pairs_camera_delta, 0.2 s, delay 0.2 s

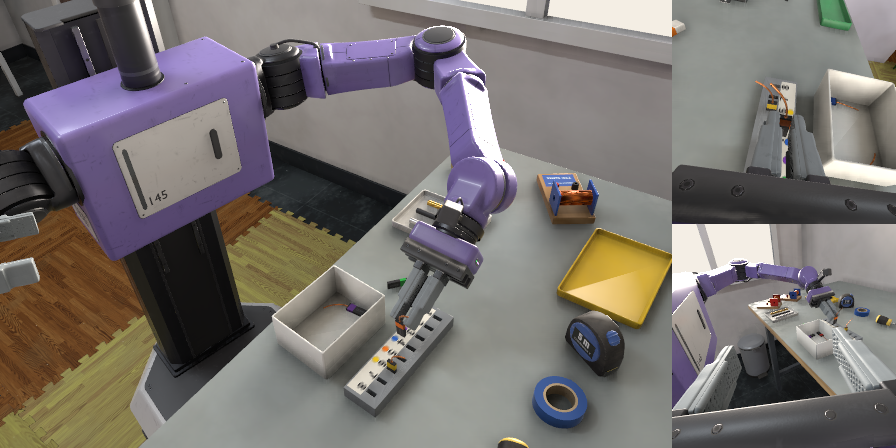R -363 27 650, 91 -22 35, 41 49 -76, 94. L 94 123 748, -52 84 -13, -76 -38 53, 11. Camera 1452, -7 -76 -65

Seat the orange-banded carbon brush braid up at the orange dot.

R: position x=+0 y=+0 z=+0 rotation rx=+0.0 ry=+0.0 rz=-0.1 | L: position x=-2 y=+28 z=-11 rotation rx=-0.1 ry=+0.0 rz=-0.1 grip=-4
